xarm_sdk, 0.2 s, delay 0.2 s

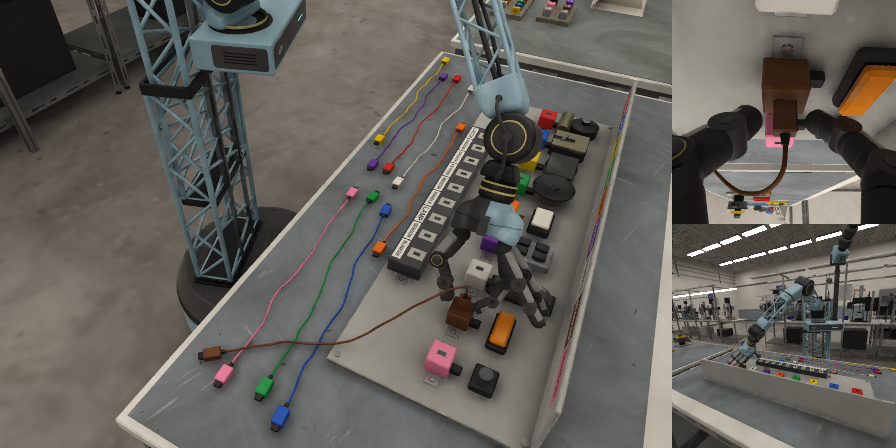R 648 -617 73, -13 -53 -84, 96 -29 3, 35, tips 0 -30 176, 30 125 157, 0 28 178, -30 122 159. Base. Camera 528 -1200 773, -13 71 -69, 98 18 0
arm.set_servo_cartesian([648.2, -617.3, 73.5, 177.8, 33.0, 71.9])
arm.set_gripper_position(194)
arm.move_thumb(0.0, -30.2, 175.9)
arm.move_index(30.3, 124.5, 156.6)
arm.move_middle(0.0, 27.9, 178.4)
arm.move_ring(-30.3, 122.2, 159.3)
base.move(0.0, 0.0, 0.0)

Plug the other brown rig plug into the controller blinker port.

arm.set_servo_cartesian([653.4, -602.2, 116.8, 177.8, 33.0, 71.9])
arm.set_gripper_position(152)
arm.move_thumb(0.0, -29.1, 175.9)
arm.move_index(30.3, 125.5, 156.7)
arm.move_middle(0.0, 25.6, 178.4)
arm.move_ring(-30.3, 124.6, 157.0)
